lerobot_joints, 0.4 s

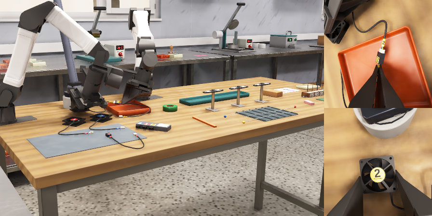R joints 57 21 111 66 71 59, 118 -42 28, -43 -6 -90, 6 99 -10, 61. L joints 29 -30 155 34 68 79, 177 116 34, 11 -48 -87, -69 59 -42, 3. Camera 1400 -715 369, -74 63 -24, 64 77 1
{"right_j1.pos": 57.2, "right_j2.pos": 20.6, "right_j3.pos": 110.6, "right_j4.pos": 66.3, "right_j5.pos": 70.9, "right_j6.pos": 58.9, "right_grip.pos": 81, "left_j1.pos": 29.5, "left_j2.pos": -29.9, "left_j3.pos": 155.1, "left_j4.pos": 33.9, "left_j5.pos": 68.4, "left_j6.pos": 78.9, "left_grip.pos": 4}

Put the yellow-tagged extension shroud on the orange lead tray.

{"right_j1.pos": 58.1, "right_j2.pos": 22.7, "right_j3.pos": 110.3, "right_j4.pos": 64.7, "right_j5.pos": 70.9, "right_j6.pos": 59.9, "right_grip.pos": 75, "left_j1.pos": 22.3, "left_j2.pos": -26.6, "left_j3.pos": 156.6, "left_j4.pos": 33.3, "left_j5.pos": 67.2, "left_j6.pos": 71.6, "left_grip.pos": 0}
